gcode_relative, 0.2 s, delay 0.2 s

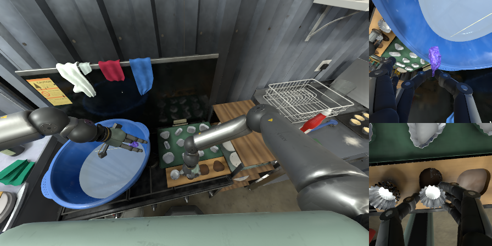R 375 -44 737, 0 -1 -100, 17 -99 1, 46, tips 0 -31 144, 23 26 146, 0 33 147, -23 26 146. L 472 254 995, 41 -28 -87, 57 82 1, 0, tips 0 16 145, 23 -77 145, 0 0 147, -23 -77 145. Base. Head -2 50. Camera 131 0 1517, 64 -2 -77, -3 -100 0

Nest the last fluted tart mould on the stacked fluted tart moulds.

T1 G91 G1 X0.0 Y3.5 Z22.9 A0.0 B0.0 C0.0 S31.8
T1 M100 (thumb) 0.0 -1.2 0.3
T1 M100 (index) 0.0 1.6 -0.1
T1 M100 (middle) 0.0 1.4 0.8
